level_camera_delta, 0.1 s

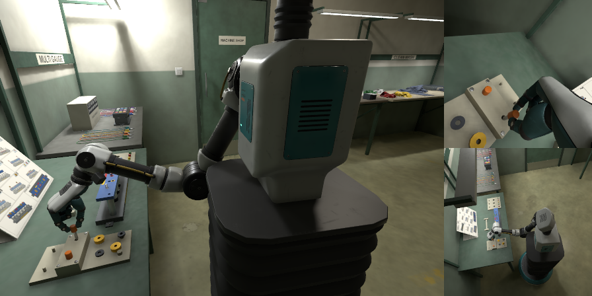R -448 464 529, 0 100 0, -76 0 -65, 4, tips 15 32 124, 16 58 126, 7 44 68, -10 40 60, -21 40 54. Base. Camera 555, 0 38 93, 100 0 0

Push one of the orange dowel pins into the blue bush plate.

R496463527500507500496t500509498i501492497m500500497r500501497l500500499 B500500500
